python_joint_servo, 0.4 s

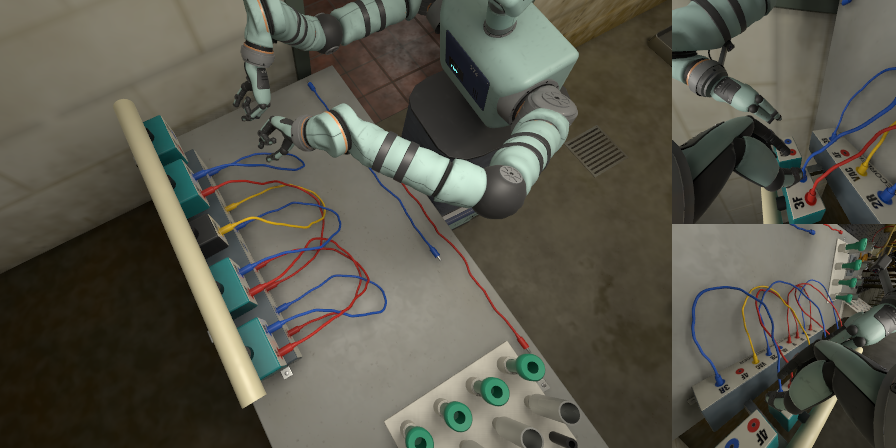R joints 96 23 -10 70 86 -123 -37, 705 -83 262, 72 -22 -66, -7 92 -38, 11, tips 13 23 104, 13 56 105, 5 36 62. L joints 121 56 -84 83 109 -40 -29, 695 37 263, 70 -2 -71, -8 99 -10, 12, tips 13 -22 104, 13 -56 106, 5 -37 62. Torso joints 132. Base. Camera 726 461 912, -13 -31 -94, -90 44 -2
right.servo_j([1.670, 0.399, -0.183, 1.229, 1.502, -2.147, -0.641])
right.gripper.move(0.011)
right.move_thumb(0.013, 0.023, 0.104)
right.move_index(0.013, 0.056, 0.105)
right.move_middle(0.005, 0.036, 0.062)
left.servo_j([2.115, 0.978, -1.467, 1.455, 1.900, -0.705, -0.505])
left.gripper.move(0.012)
left.move_thumb(0.013, -0.022, 0.104)
left.move_index(0.013, -0.056, 0.106)
left.move_middle(0.005, -0.037, 0.062)
torso.move(0.132)
base.move(0.000, 0.000, 0.000)

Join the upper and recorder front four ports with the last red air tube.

right.servo_j([1.669, 0.399, -0.183, 1.223, 1.498, -2.142, -0.647])
right.move_thumb(0.013, 0.022, 0.104)
left.servo_j([2.111, 0.974, -1.466, 1.448, 1.903, -0.705, -0.511])
base.move(-0.097, 0.046, 0.025)
